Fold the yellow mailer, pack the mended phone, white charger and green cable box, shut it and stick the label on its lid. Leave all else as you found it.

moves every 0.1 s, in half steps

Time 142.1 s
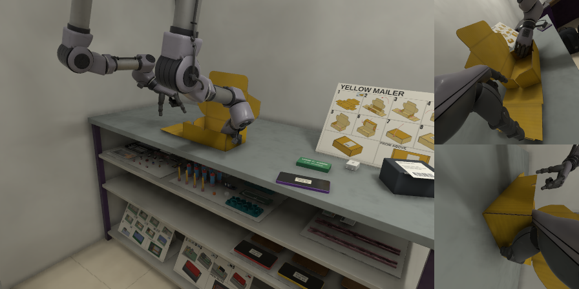C520 R521599527546571553423503563006t514537623i521558623m505558625r488557622l470557609e473522435 L449580567521598498403521511072t515513623i526395624m505456575r489460566l473462559e374519507

Lm500501498
hold
Lt500494501i500501500
L498508506498500499500t500491501i499504501
L498518516496502501500t500489501i499507501
R497526495 L498520522496504501500t500489500i499509501
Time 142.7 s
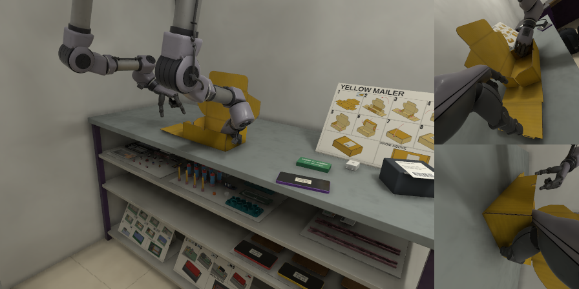C520 R521599527546571553423503563006t514537623i521558623m505558625r488557622l470557609e473522435 L448582569521598496403521511061t515504624i525399626m505457574r489460566l473462559e375519510

L498522520496504501500t500489495i499510500
L496522520493502502500t500489490i499510496
L496522520493502502500t500495494i499510492
L496522520496502501500t500496493i499507492
L496524520496504501500t500496494i500504493
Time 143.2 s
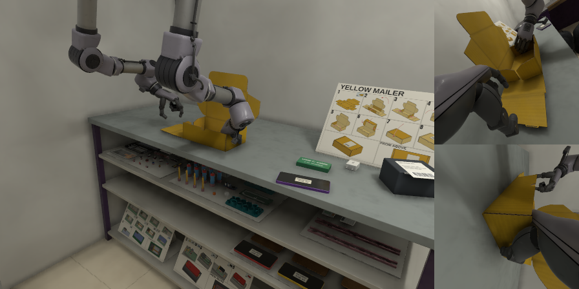C520 R521599527546571553423503563006t514537623i521557623m505558625r488557622l470557609e473522435 L448588575520598491403521513039t515490616i524416619m505457574r489460566l473462559e379519518

L497526518496504501500i500504493
L499526516496502501500t500496500i499505499r500500499
L500528508496500501500t500500499i500501499r500501500
L500530506498500501500i500500499r500500501
L501530502r500500501
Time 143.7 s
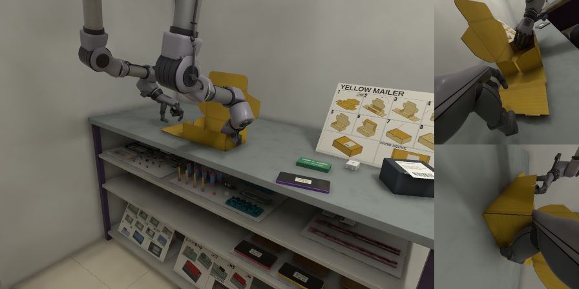C520 R521599527546571553423503563006t514537623i521557623m505558625r488557622l470557609e473522435 L448594578519597487403521514032t515486612i524421615m505457574r489460566l473462559e385519525

L502530499i500500498
L501524496
L499518496
L499514498
L499514498
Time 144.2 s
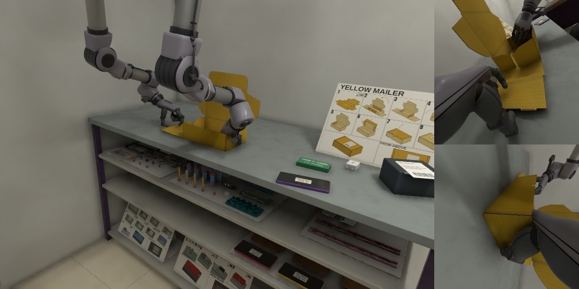C520 R521599527546571553423503563006t514537623i521557623m505558625r488557622l470557609e473522435 L448601578519597487403521514033t515487611i524420612m505457574r489460567l473462559e388519527

hold
hold
hold
L499502498
hold
L500502500
